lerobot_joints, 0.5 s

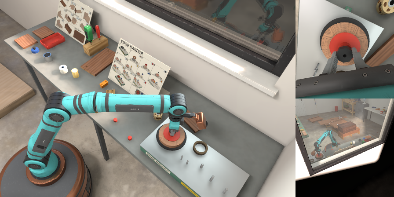R joints 52 24 67 0 89 7, 577 -658 132, 0 0 -100, 86 52 0, 38. Base. Camera -23 -933 1175, 51 38 -77, 62 -79 2
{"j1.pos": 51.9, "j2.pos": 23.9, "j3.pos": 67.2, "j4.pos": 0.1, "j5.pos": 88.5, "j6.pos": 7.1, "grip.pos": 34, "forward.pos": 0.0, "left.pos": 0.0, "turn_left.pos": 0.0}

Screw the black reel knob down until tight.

{"j1.pos": 51.9, "j2.pos": 23.9, "j3.pos": 67.2, "j4.pos": -0.2, "j5.pos": 88.6, "j6.pos": 78.6, "grip.pos": 26, "forward.pos": 0.0, "left.pos": 0.0, "turn_left.pos": 0.0}
